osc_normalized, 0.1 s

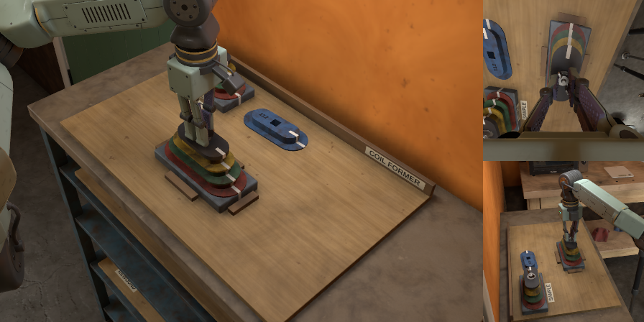R 604 -133 119, 1 0 -100, -98 21 -1, 16. Base. Camera -14 -510 739, 65 32 -69, 44 -90 0

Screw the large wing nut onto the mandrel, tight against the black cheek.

[0.000, 0.000, 0.000, -0.008, 0.001, 0.002, 0.27, 0.000, 0.000, 0.000]
